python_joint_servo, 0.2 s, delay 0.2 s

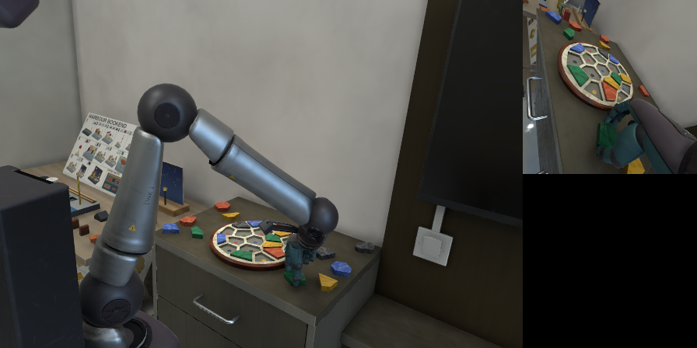R joints 32 18 -17 107 50 61 -109, 417 -214 18, 0 0 -100, 84 54 0, 40, tips 15 17 124, 24 72 126, 6 72 125, -10 40 65, -22 39 59. Torso joints 533. Base. Camera -351 -512 548, 84 44 -32, 48 -87 6
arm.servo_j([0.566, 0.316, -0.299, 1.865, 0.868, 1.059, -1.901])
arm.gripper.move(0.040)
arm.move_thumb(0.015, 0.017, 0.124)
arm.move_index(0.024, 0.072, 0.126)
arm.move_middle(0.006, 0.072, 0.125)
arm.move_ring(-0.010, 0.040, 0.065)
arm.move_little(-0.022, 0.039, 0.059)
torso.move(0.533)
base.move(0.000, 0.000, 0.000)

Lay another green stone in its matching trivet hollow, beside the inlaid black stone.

arm.servo_j([0.563, 0.308, -0.301, 1.855, 0.859, 1.070, -1.884])
arm.gripper.move(0.023)
arm.move_thumb(0.016, 0.033, 0.121)
arm.move_index(0.023, 0.063, 0.123)
arm.move_middle(0.006, 0.064, 0.123)
arm.move_ring(-0.009, 0.040, 0.060)
arm.move_little(-0.020, 0.040, 0.055)
